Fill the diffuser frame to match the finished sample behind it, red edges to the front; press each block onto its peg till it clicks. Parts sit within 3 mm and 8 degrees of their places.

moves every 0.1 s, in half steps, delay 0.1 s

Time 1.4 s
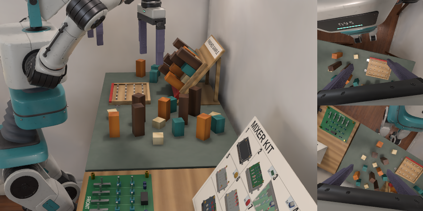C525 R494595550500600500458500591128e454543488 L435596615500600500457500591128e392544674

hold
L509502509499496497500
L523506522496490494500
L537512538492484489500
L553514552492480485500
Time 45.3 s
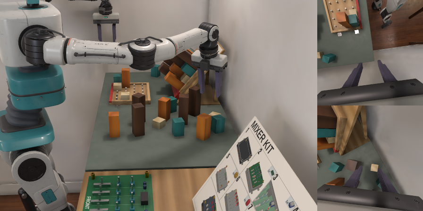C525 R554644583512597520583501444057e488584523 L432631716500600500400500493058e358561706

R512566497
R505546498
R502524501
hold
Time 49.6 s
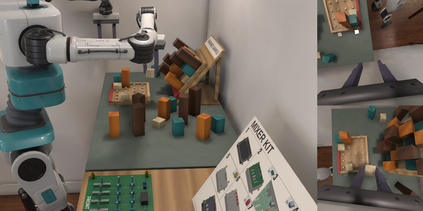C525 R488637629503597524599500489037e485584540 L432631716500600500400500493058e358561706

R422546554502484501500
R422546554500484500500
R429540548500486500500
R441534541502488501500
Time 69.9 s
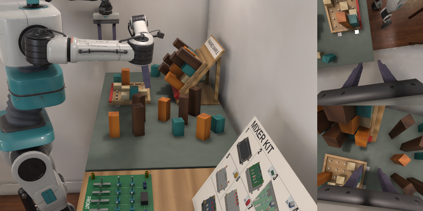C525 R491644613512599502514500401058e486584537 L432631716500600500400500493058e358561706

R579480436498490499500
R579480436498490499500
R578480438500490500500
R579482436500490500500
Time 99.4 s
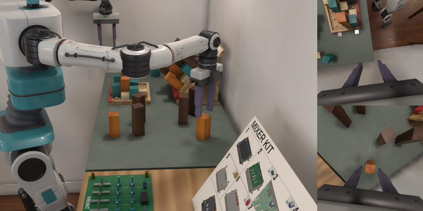C525 R542645546500600500568500573058e485581498 L432631716500600500400500493058e358562706

hold
hold
hold
R500518500500498500500
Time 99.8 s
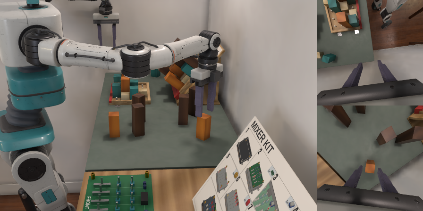C525 R542645546500600500568500573058e485581498 L432631716500600500400500493058e358562706

R500536500
R500542500
R500534500
R500520500
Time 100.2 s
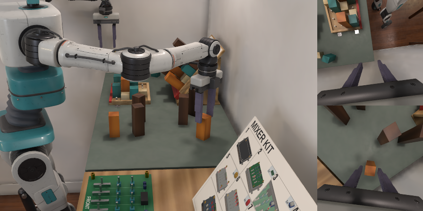C525 R542653546500600500568500574058e485584499 L432631716500600500400500493058e358562706

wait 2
R500500500500500500460
R500500500500500500460
R500500500500500500460
hold
R500498500500500500460
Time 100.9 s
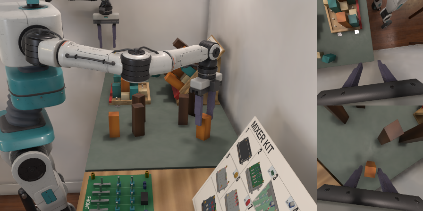C525 R543653546500600500568500574045e485584499 L432631716500600500400500493058e358562706

R500500500500500500463
R499496502
R492478507
R484456515500504500500
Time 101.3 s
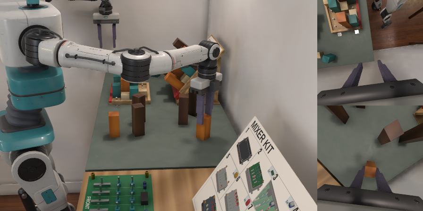C525 R542653546500600500568500574037e485584499 L432631716500600500400500493058e358562706

R471438524500508500500
R462426533500510500500
R455418539500510500500
R450418545501512503500e501462507
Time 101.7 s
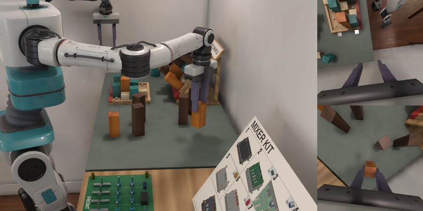C525 R537641551501600500571500570037e484580497 L432631716500600500400500493058e358562706

R446420548501512503500
R442428552499514502500
R433452561500516500500
R425476569500518500500
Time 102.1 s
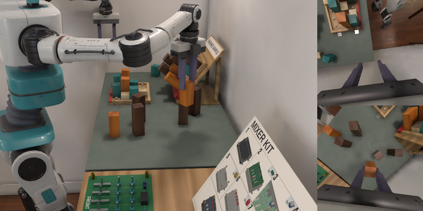C525 R523622563501600500579500562037e485571501 L432631716500600500400500493058e358561706

R420494571501518503500
R420500571501520503500
R419504572501520503500
R419506572500520500500
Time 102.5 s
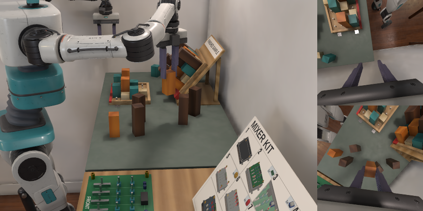C525 R506621578500600500587500550037e487571510 L432631716500600500400500493058e358561706

R419506572500520500500
R419506572502520501500
R420506571502520501500e500494560
R420506571501520503500e497492567
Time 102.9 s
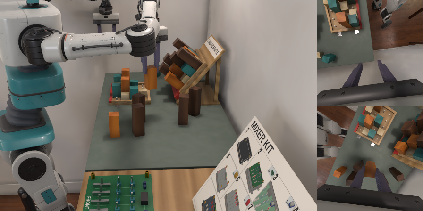C525 R488622594500600500593500536037e488570523 L432631716500600500400500493058e358561706

R421504573502518501500e493488572
R421506573500518500500e488490576
R420506571500520500500e484496581
R423504570502520501500
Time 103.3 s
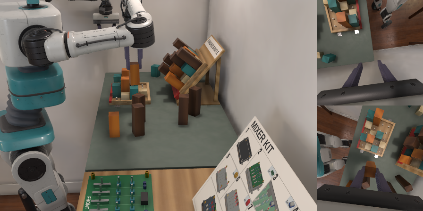C525 R471623610500600499598500522037e485568540 L432631716500600500400500493058e358561706

R430504564502518501500
R439504555502514501500
R453502542502510501500
R468502529500508500500
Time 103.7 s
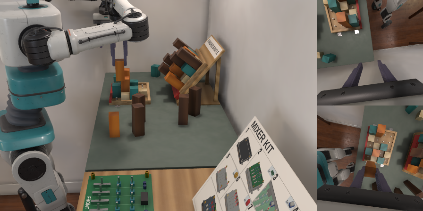C525 R457624622500600499599500511037e481568552 L432631716500600500400500493058e358561706

R484502515
hold
R500500500502500501500
hold
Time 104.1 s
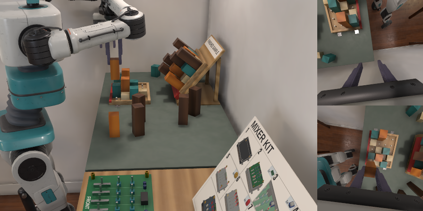C525 R453625626500600500600500507037e479567556 L432631716500600500400500493058e358561706

hold
R501508498
R503522499
R503548499
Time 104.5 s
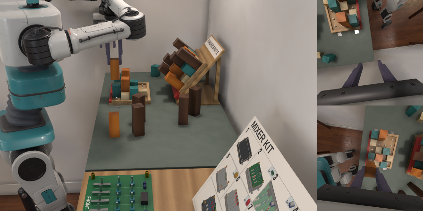C525 R453625626500600500600500507037e479568556 L432631716500600500400500493058e358561706

R500574500
R500586500
R500584500
R500560500
